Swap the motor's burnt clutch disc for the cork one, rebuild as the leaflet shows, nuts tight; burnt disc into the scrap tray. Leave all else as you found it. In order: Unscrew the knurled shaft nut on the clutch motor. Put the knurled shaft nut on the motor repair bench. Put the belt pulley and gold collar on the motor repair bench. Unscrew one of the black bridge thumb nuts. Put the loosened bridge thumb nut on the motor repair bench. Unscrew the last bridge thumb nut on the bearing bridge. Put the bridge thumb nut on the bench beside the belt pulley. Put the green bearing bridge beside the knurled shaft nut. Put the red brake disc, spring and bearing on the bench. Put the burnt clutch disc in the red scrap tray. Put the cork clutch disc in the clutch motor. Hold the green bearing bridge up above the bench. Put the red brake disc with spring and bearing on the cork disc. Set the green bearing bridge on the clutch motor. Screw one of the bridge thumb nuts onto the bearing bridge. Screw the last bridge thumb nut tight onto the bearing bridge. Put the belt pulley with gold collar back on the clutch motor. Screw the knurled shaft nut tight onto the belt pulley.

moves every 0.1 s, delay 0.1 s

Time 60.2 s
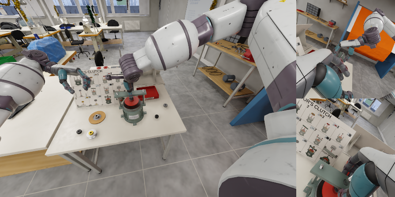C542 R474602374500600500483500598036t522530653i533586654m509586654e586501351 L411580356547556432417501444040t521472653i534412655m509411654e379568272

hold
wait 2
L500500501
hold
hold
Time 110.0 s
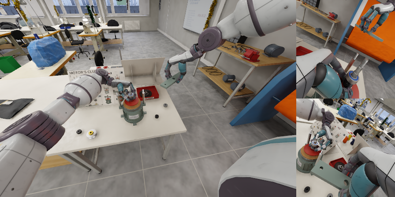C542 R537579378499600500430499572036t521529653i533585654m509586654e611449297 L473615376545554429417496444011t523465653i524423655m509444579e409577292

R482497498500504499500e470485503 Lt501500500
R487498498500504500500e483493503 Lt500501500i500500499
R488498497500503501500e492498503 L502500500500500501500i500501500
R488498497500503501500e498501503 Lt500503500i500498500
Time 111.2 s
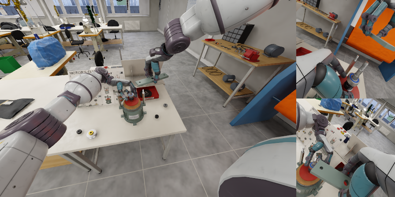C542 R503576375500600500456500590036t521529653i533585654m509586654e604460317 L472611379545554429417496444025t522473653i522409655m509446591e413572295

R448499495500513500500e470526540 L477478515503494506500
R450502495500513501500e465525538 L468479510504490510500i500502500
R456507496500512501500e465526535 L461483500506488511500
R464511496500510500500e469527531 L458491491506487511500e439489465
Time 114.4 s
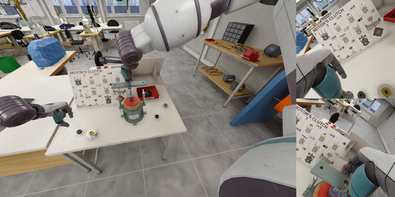C542 R474583373499600500482500598036t522529653i533585654m509586654e585481342 L388621336499600500517500401023t522472653i522412655m509446592e344550205

hold
Li500499500
Lt499507501i501490502m499499510
Lt499521502i502477502m498493532
Lt500534500i505468500m496455556
Lt501533497i510471497m500431549
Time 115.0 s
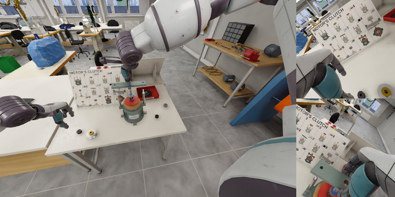C542 R474583373499600500482500598036t522529653i533585654m509586654e585481342 L388621336499600500517500401059t521492655i524389657m507436628e344550205

Li508481497m500441526
Lt500510498i506492498m504463505
Lm502485500
hold
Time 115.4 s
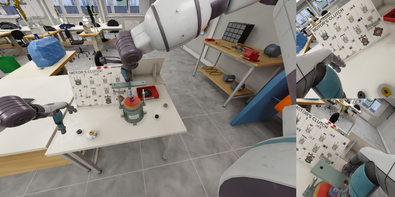C542 R474583373499600500482500598036t522529653i533585654m509586654e585481342 L388621336499600500517500401119t521514652i533371654m508374655e344550205

hold
R500505501e502510505 L499508500t500498501i500506501m500503500
R500511502e504521510 L499518500t500494501i500509501m500507500
R501516502e503521510 L500529500t500491502i500511501m500510500
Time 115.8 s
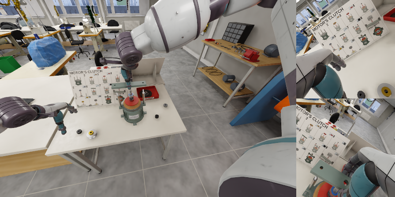C542 R474586374500600500483500598036t522529653i533585654m509586654e586486344 L387625336499600500517500401117t521512652i533377655m509373655e345552205

R500515502 L500533501t500489501i500510500m501511500
R500514500 L500533500t500489501i500510500m501511500
R500512499 L500531499t500493500i500511500m500511500e502511504
R500507499 L500525499i500511500m500510500
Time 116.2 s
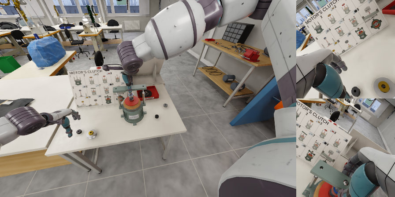C542 R474591374499600500482500598036t522529653i533585654m509586654e586489346 L387637336500600500517500401092t521499656i533388655m509385655e345556206

L500518500t500499498i500511500m500511500
L500510500t500495499i500511500m500511500
Lt500492500i500505500m500511500
Lt500490500i500505500m500505500
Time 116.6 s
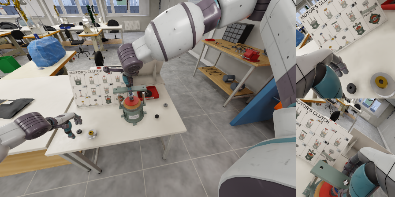C542 R474593374499600500482500598036t522529653i533585654m509586654e585490346 L387644336500600500517500401071t521493653i533403655m509401655e346559207

Lt500489500m500505500
Lt500489500
Lt500499500i500502500
Lt501492499i500506499m500505499
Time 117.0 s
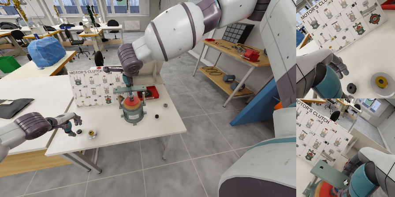C542 R474593374499600500482500598036t522529653i533585654m509586654e585490346 L387644336499600500517500401056t521482653i533406655m509406655e346559207

Lt500499500i501500500m500500499
R501501499 Li500499500m500500499
R501503499 Lt500499500m500498500
R500505499 Lt500498500i500499500m500499501
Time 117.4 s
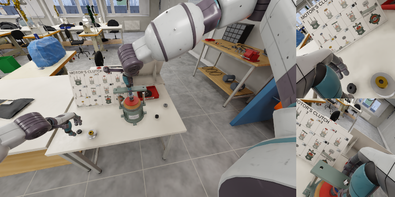C542 R474593374499600500482500598036t522529653i533585654m509586654e585490346 L387644336499600500517500401053t521481653i534407655m509407654e346559207

R500505500
R500504500e501507503
R500504500e503511504
R500504500500499500500e504512504
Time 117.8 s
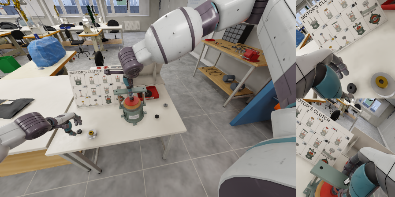C542 R474596374499600500482500598036t522529653i533585654m509586654e585492347 L387644336499600500517500401052t522478653i534406655m509406655e346560207

R501505500t501521495e504514504
R500504500500500500500e501509503
R501505500e500506502
R500504500
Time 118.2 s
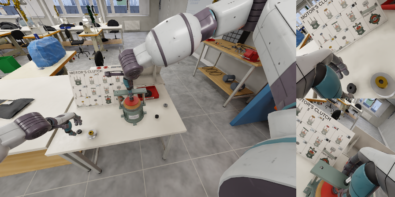C542 R474598374500600500482500598036t522529653i533585654m509586654e586497349 L387644336499600500517500401052t522478653i534406655m509406655e346559207

R501504500
R501505500
R500505500
R501505500
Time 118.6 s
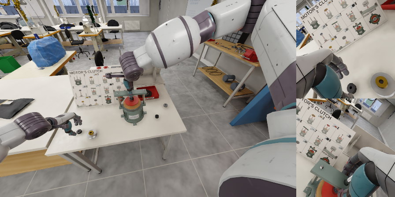C542 R474600374500600500482500598036t522529653i533585654m509586654e586498350 L387644336499600500517500401052t522478653i534406655m509406655e346559207

R501504500
hold
R501501500
hold
hold
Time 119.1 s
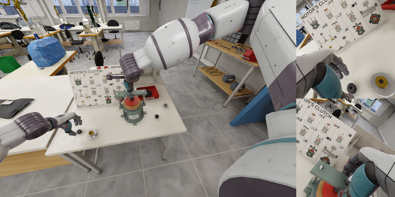C542 R474601374500600500482500598036t521529653i533585654m509586654e586499350 L387644336499600500517500401052t522478653i534406655m509406655e346559207

Rt500511498i500494499m500495499 L500506500t500496500i500504500m500504500
Rt499500500i500499500m500499500 L500513500t500493500i500507500m500507500
Rt500499500i500501500m500501500 L500517500499499499500t500490500i500510500m500510500
L499516500t500489500i500510500m500511500
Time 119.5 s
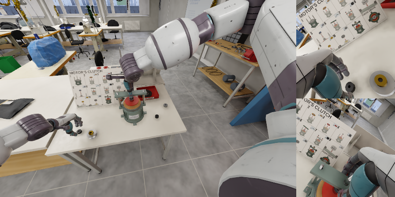C542 R474601374500600500482500598039t521527653i534586655m509586654e586499350 L387647336500600500517500401042t522474653i534411655m509411655e346561208

Rt500500499i500501500m500501500 L499513500t500490500i500511500m500511500
R500498500t500499500i500501500m500501500 L500509500t500490500i500505500m500506500
R500488500t500496500i500505500m500505500 Lt500497500i500505500m500506500
R499477500t500491500i500509500m500509500 Lt500498499i499502499m500503499
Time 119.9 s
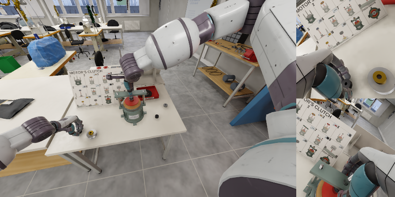C542 R475601374500600500482500598042t521526653i534588655m509588654e586499350 L387652336500600499518499402022t522464654i534421655m509421655e347563208

R499470499t500494500 Lt501489496i499507498m499507497
R500468499i500504500m500504500 Lt502479493i498509497m499510495
R500467500 Lt502477493i499510497
R503468500 Lt502478493i498511497m500511496
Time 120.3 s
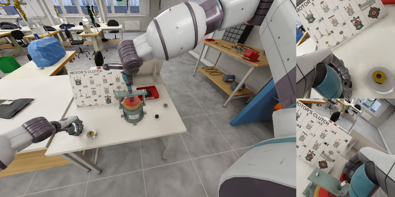C542 R474586374499600500482500598057t521519653i534596655m509596654e589492346 L387652336500600500518499402019t522463653i534423654m509423654e347564208

R514471498e522494490
R529476496
R544488494
R551500493
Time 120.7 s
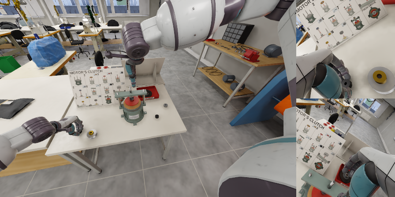C542 R486577372500600501482499598057t521519653i534596655m509596654e603491340 L387652336500600500518500402019t522462653i533423655m509423655e347564208

R551515493
R546527494
R540538495
R534544495e530533491
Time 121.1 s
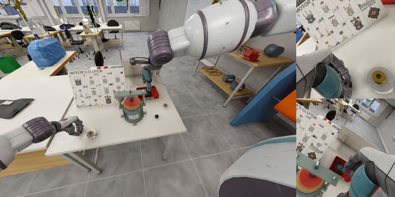C542 R505587370499600500482500598057t521519653i534596655m509596654e623502334 L387652336500600500518500402019t522462653i533423655m509423655e347564208

R527548496e522532495
R522551497500500499500e512528499
R517553498e506524502 L500501500
R513554498e500522505
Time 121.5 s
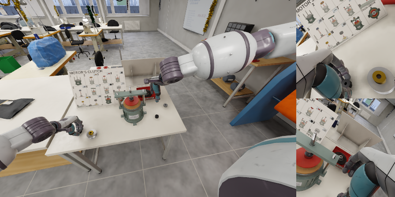C542 R514605368500600500482500598057t521519653i534596655m509596654e629512332 L387652336500600500518500402019t522462653i533423655m509423655e347564208

R510555499e495522508
R507554499500501500500e491520511
R505553499
R502547500500500500500
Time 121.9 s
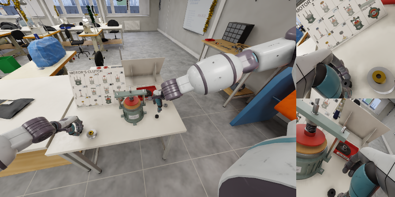C542 R518631367500600500482500598057t521519653i534596655m509596654e626522337 L387652336500600500518500402019t522462653i533423655m509423655e347564208

R501538500
R501527499
R501514500
R500505500
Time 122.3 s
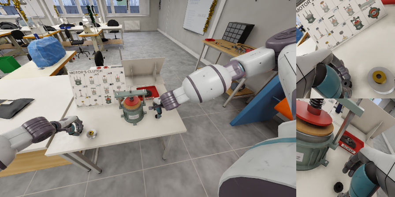C542 R519643367501600500482500598057t521519653i534596655m509596654e622527341 L387652336500600500518500402019t522462653i533423655m509423655e347564208

hold
hold
R500506500t500503500i500498500m500498500 L500489500e498492498
R499513499t500506500i500495500m500495500 L500478500e497487497
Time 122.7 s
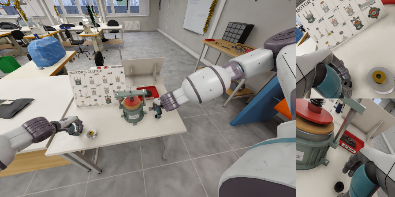C542 R519644367500600500482500598056t521520653i534596655m509596654e621527341 L387651335500600500518499402019t522462653i533423655m509423655e347563208

R499516499t500509500i500491500m500491500 L501469501e497485497
R500516499t500511500i500490500m500490500 L503467502500500500500e497485498
R500513500t500510500i500489500m500489500 L510461506
R500509500t500509500i500489500m500489500 L518457511
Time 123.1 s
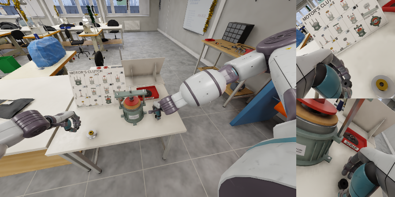C542 R519650367501600500482500598036t521530653i534586655m509586655e619529343 L388639336500600500518500402019t522462653i533423655m509423655e346558207

R500505500t500509500i500494500m500490500 L525456516
Rt500508500i500494500m500495500 L530459518e503485527
Rt500501499i500498499m499498499 L533460519e505484531
Rt501509497i499494498m499495497 L534462520e507486533
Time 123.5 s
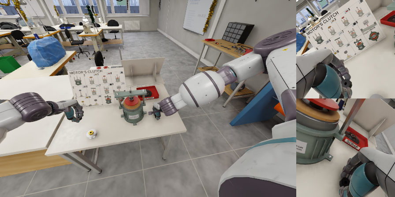C542 R518652367500600500482500598021t522536654i534578655m510578655e618530344 L399621343500600500518500402019t522462653i533423655m509423655e346552215

Rt502518493i498490496m499491495 L536464521e509487536
Rt501515496i499493498m500493497 L537466522e510487537
Ri499492498m500493498 L537466522e512486538
L538467522e514485538
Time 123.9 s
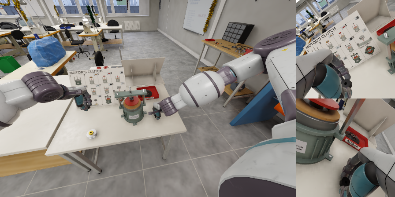C542 R519652367500600500482500598019t522537652i534577654m509577654e618530344 L414605352500600500518500402019t522462653i533423655m509423655e350547229

L539469522e517486540
L540470523e519486540
L541474523e521487540
L542475523501501500500t501479494m499512495e523486539
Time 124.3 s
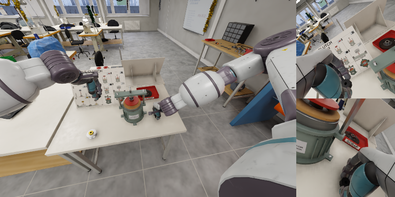C542 R518652367500600500482500598019t521537653i534576654m509577654e618530344 L433591362500600500518500402019t522462653i533423655m509423655e359539251

L539484520e522491534
L535492515e520495529
L527503510
L518511505
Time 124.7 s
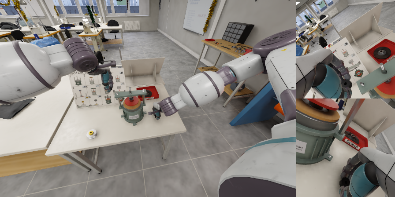C542 R518652367500600500482500598019t521537653i534576654m509577654e617530344 L448588369500600500517500401019t521463653i533423655m508423655e367537263

Rt501515496i498491498 L509509502
Rt501514496i498492497
hold
Ri499492497
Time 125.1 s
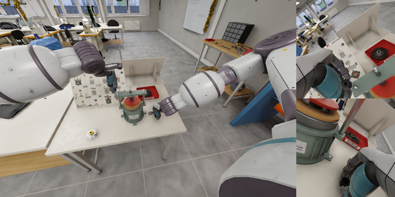C542 R518652367500600500482500598019t521537653i533576654m509577654e618531344 L451590370500600501517500401019t521463653i533423655m508423655e369538265

hold
L502501500
L504502500
L505502501
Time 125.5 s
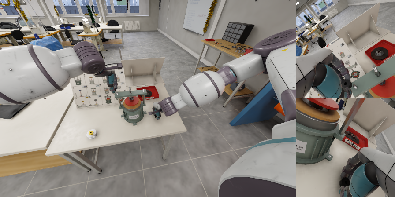C542 R518652367500600500482500598019t521537653i534576654m509577654e618531344 L451590370500600501517501401019t521463653i533423655m508423655e369539265

L505502501
L505502501
L505503500
L504504500
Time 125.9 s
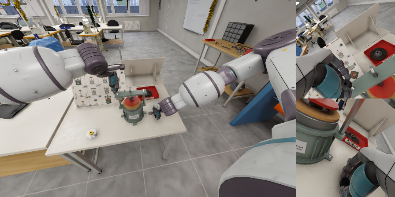C542 R518652367500600500482500598019t521537653i534576654m509577654e618530344 L453591370500600501517501401019t521463653i533423655m508423655e370539267

L502505500
L500505500
L500506500t503479493i499511496
L500506500
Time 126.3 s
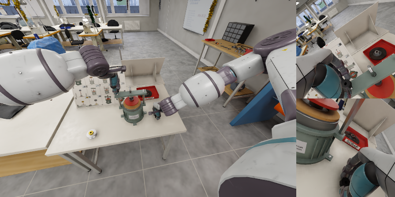C542 R518652367500600500482500598019t521537653i534576654m509577654e618531344 L454593370500600501517501401019t521463653i533423655m508423655e370540267

L500506500
L500505500
L500505500e500499500
hold
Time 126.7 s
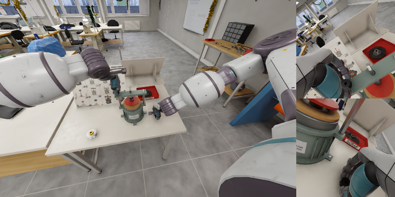C542 R518652367500600500482500598019t521537653i534576654m509577654e618531344 L454596370500600501517501401018t521463653i534424654m508424654e370541267

hold
R500500500500501500500
hold
hold
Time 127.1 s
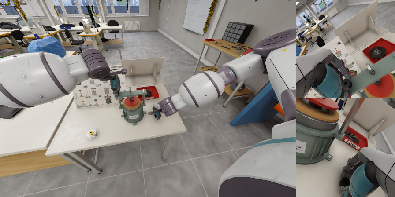C542 R518652367500600500483500599019t521537653i534576654m509577654e618531344 L454596370500600501517501401018t521463653i535424654m508424654e370541267

R500489500 Lt503484496i498508498m500507497
R500477500 L499501501499499500500t501495499i499503499m500503499
R500469500t502516496m500493497 Lt500501500i500499500m500499500
R501466501t502514496i498492498
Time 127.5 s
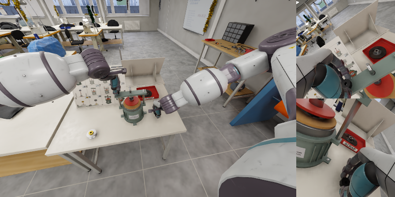C542 R518645367500600500483500599019t521537653i534576654m509577654e619528342 L454595370500600500518500402019t521464653i534424654m508424654e370541267

R504459503500500500500 Li500499500m500499500
R508452504 L500500500t500500499i500499500m500499500
R512448506t501517495i498491497e534492473 Lt500502500i500497500m500497500
R515448507500500500500t502519495i498490497m499491497 Lt500506500i500492500m500490500
